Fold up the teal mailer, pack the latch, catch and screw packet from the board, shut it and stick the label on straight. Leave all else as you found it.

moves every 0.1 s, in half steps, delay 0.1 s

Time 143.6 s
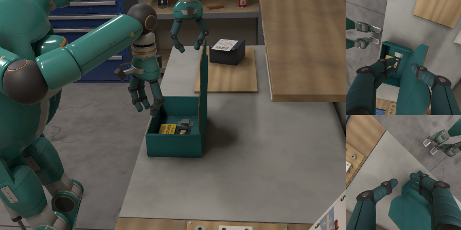C529 R478641522498600501430498572026t500479645i512522646m488522646e420600485 L508635606499600499600501502030t500524645i512477646m488477647e460592659

R590470537502440498500t500498500e564472578 L547516517500526498500
R588480539502440498500
R586502541500440498500 L502502500
R578516539500444498500
R549516523500464498500
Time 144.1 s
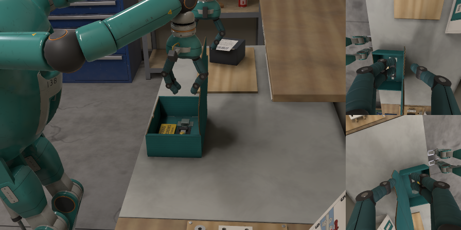C529 R501637532497600501403497524030t500476645i512523647m488523647e437596509 L517638609499600500599501487030t500524645i512477646m488477647e460593656

R518508507
hold
hold
hold
hold
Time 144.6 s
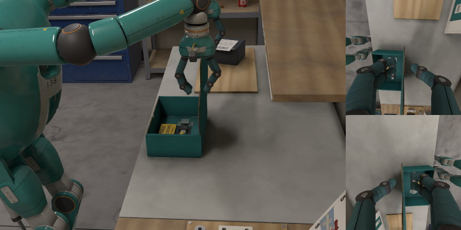C529 R505638534498600501401498514030t500476645i512523647m488523647e438596511 L517638609500600500599500487030t500524645i512477646m488477647e460593656

R502500500
R502500500 L500500500
R502500500
hold
hold
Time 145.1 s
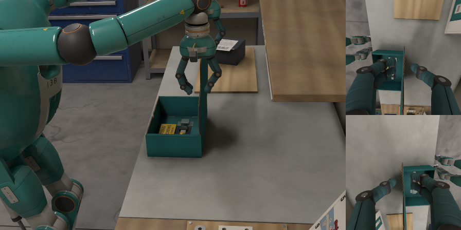C529 R506638534498600501401498514030t500476645i512523647m488523647e438596511 L517638609500600500599500487030t500524645i512477646m488477647e460593656

hold
R500522500500498500500 L502522502
R500544500 L502544502
R500556500 L502558502
R500548502 L504548500
R500530500 L502528502500498500500
